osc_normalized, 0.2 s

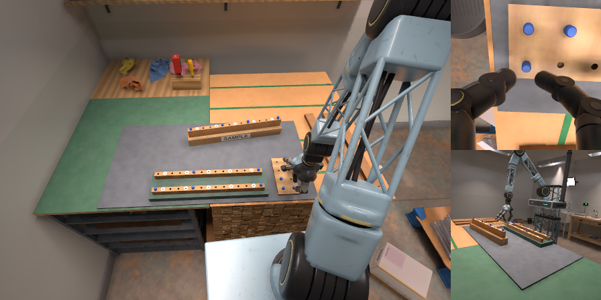R 445 -172 75, 0 0 -100, 100 -7 0, 21, tips 0 -23 176, 30 125 157, 0 21 178, -30 124 157. Camera 14 195 939, 60 -7 -80, -11 -99 0

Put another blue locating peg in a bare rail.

[0.000, -0.003, -0.045, 0.000, 0.000, 0.000, 0.73, 0.000, 0.000, 0.000, 0.000, 0.000, 0.000, 0.000, 0.000, 0.000, 0.000, 0.000, 0.000]
